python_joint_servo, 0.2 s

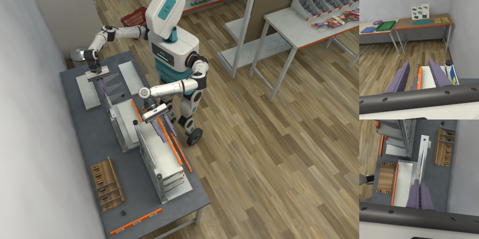R joints 114 15 -94 53 -64 87 -26, 599 -50 472, 14 31 -94, 92 -39 0, 4. L joints 126 35 -118 73 -122 107 96, 589 483 554, 21 86 -47, 97 -24 0, 54. Torso joints 401. Base. Camera 1017 956 1709, -40 -37 -84, -67 74 -1
right.servo_j([1.990, 0.253, -1.645, 0.917, -1.109, 1.525, -0.459])
right.gripper.move(0.004)
left.servo_j([2.191, 0.608, -2.067, 1.276, -2.138, 1.869, 1.679])
left.gripper.move(0.054)
torso.move(0.401)
base.move(0.000, 0.000, 0.000)

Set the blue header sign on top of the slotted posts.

right.servo_j([1.985, 0.245, -1.646, 0.892, -1.112, 1.528, -0.472])
right.gripper.move(0.000)
left.servo_j([2.192, 0.609, -2.067, 1.277, -2.138, 1.870, 1.679])
